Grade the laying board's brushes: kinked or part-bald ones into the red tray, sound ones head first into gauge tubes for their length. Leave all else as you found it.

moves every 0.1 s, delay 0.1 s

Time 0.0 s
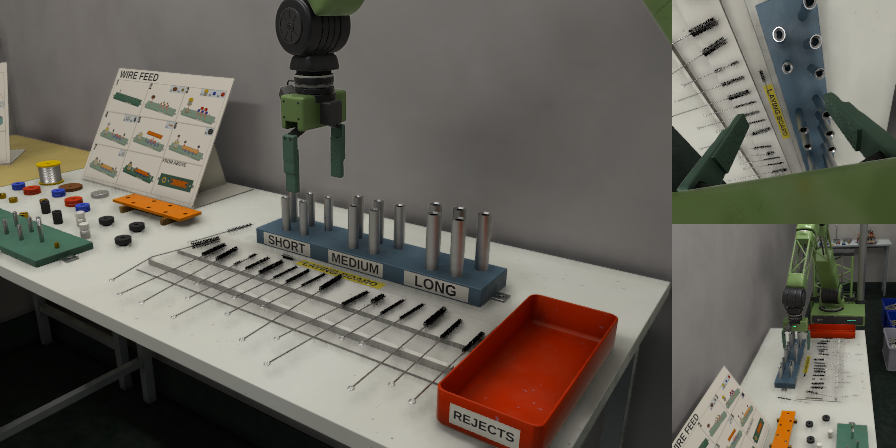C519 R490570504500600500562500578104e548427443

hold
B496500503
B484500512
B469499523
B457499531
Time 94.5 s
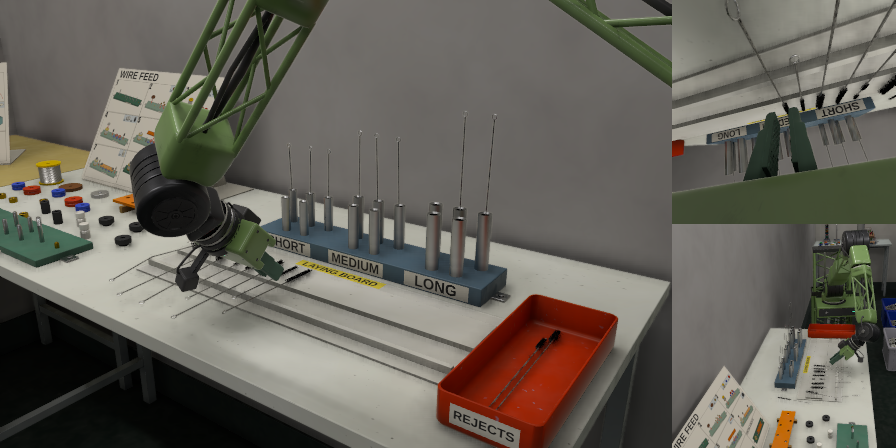C519 R476596468545571555422500563014e518464402

R500512500
R500516500
R500515500
R500511500
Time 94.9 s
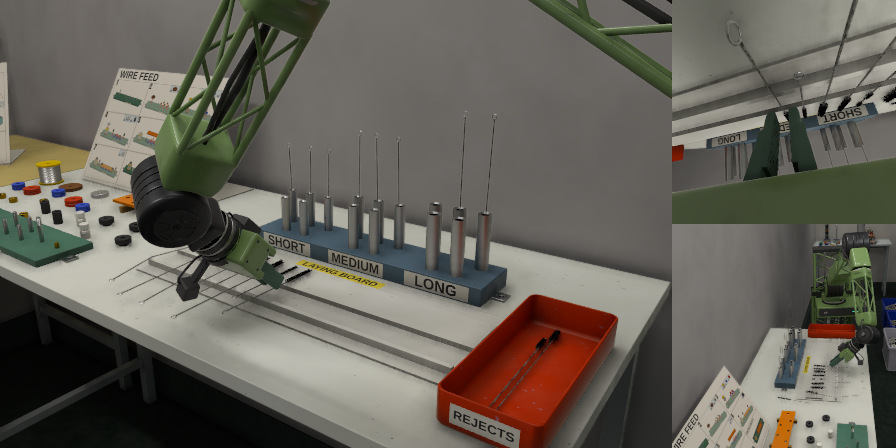C519 R476600468545571555422500563014e516467403

R500505500500500500486
hold
hold
R500501500
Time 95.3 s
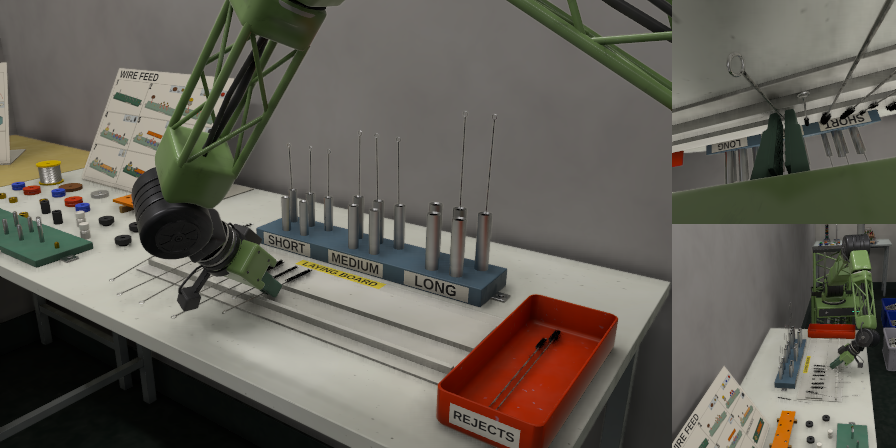C519 R476603468545571555422500563001e515469403

hold
hold
R500500500
R500497500
R501492500501501501500
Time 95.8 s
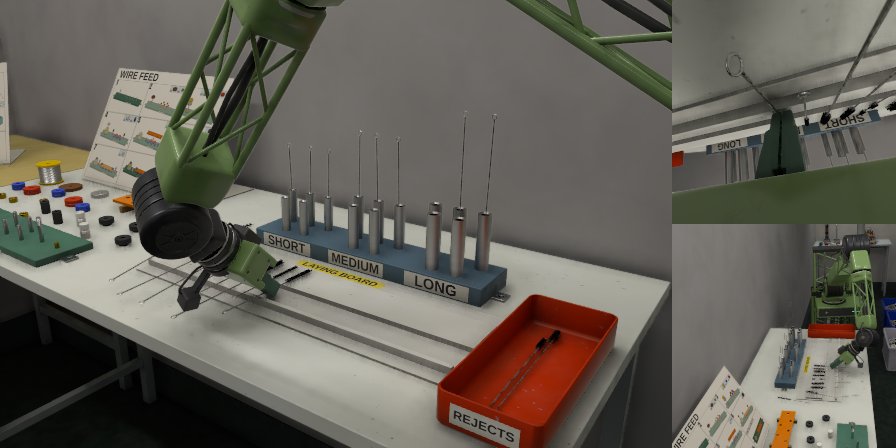C519 R476603468545571555422500563000e515469403

R504483502504506505500
R507476504507512510500
R511471506512520516500
R514470508516527521500
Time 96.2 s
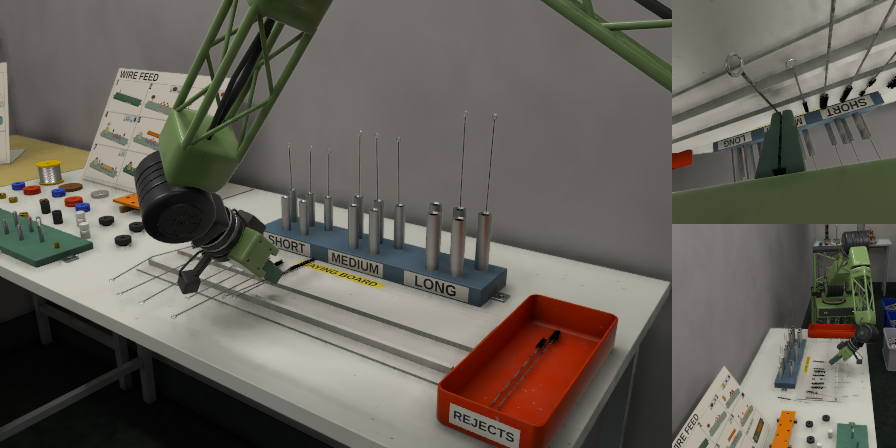C519 R478597469544571555429490570000e518464403

R515471509517530524500
R516473510518530524500
R517475510518530524500
R517476510518531524500
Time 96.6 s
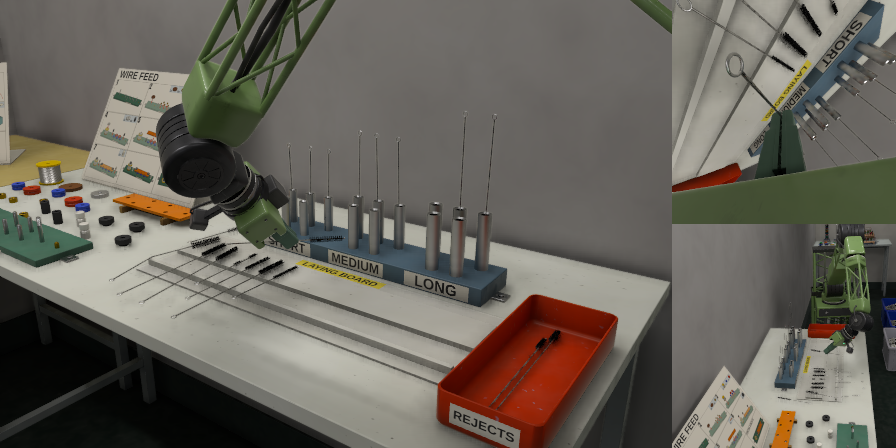C519 R485584472544572555473453584000e527454403

R517476511518531524500
R517477512518531524500
R519477512518530524500
R519478512519530524500
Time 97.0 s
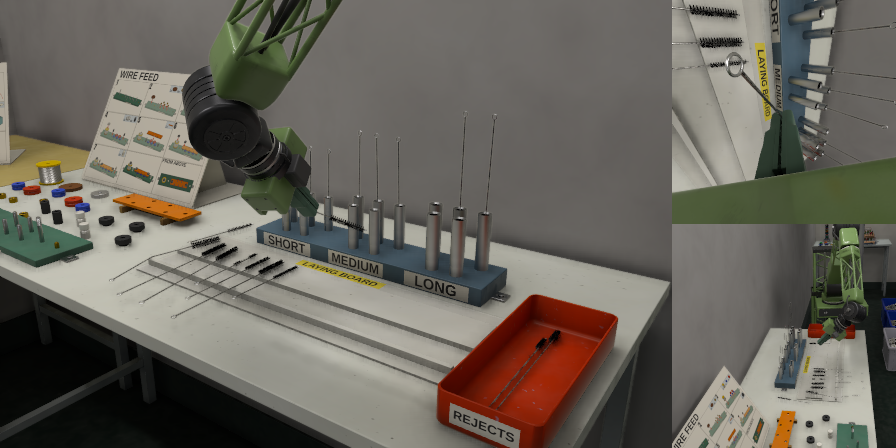C519 R492574477543572555531431566000e536446404

R519479513519531525500
R519479514518531525500
R520479514518530524500
R520481515518530524500
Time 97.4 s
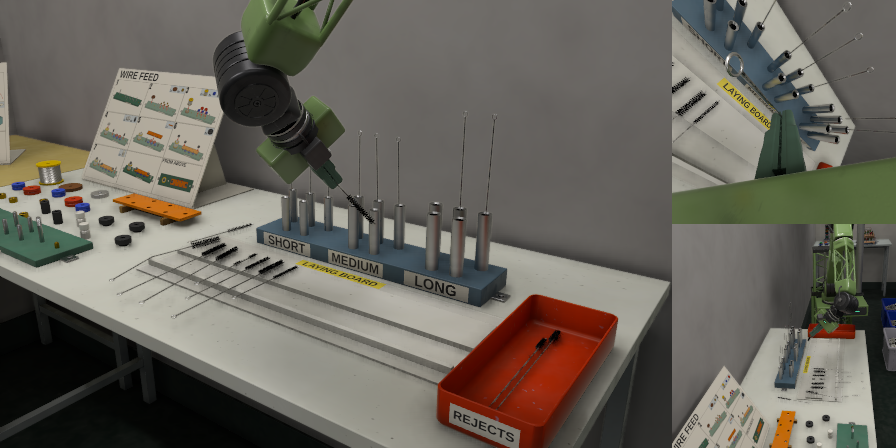C519 R501564482542572555577439520000e545438405

R521483516518530524500
R521485517518530524500
R520488518517529523500
R517493516515525520500
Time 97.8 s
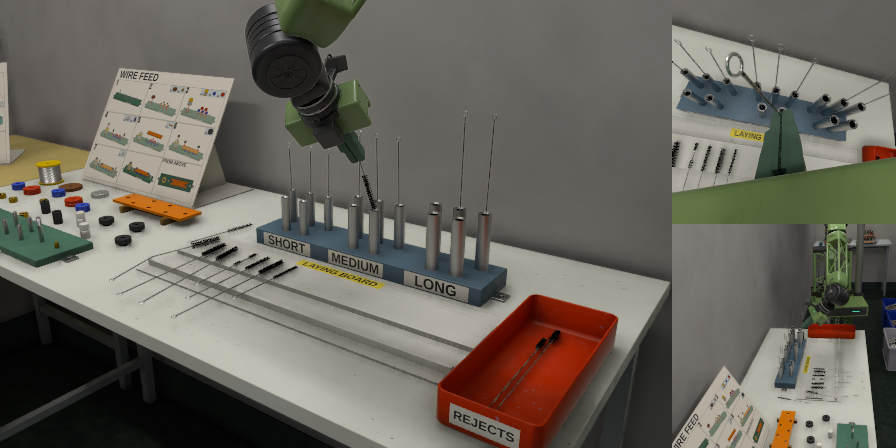C519 R510556489542571556590472468000e553432407

R512497512511517514500
R507500507506510508500
R503500503503504503500
R500500502501501501500
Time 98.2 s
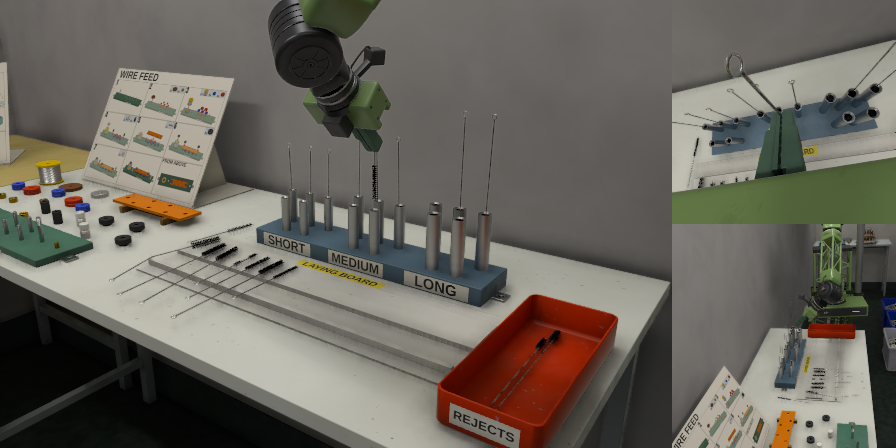C519 R516555494542571557581499441000e557431409

R500500500
hold
R500501500
R500503500
